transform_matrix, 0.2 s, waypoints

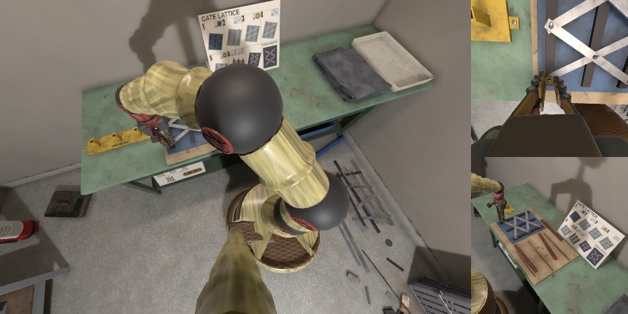R 376 477 62, 2 0 -100, 35 -94 0, 18. Base. Camera 30 193 710, 36 -2 -93, -6 -100 0
matrix: 0.938 0.346 0.017 0.376 0.346 -0.938 0.004 0.477 0.018 0.002 -1.000 0.062; gripper: 0.018
base: 0.000 0.000 0.000

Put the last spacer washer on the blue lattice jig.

matrix: 0.938 0.345 0.019 0.376 0.345 -0.939 0.008 0.477 0.021 0.000 -1.000 0.057; gripper: 0.012
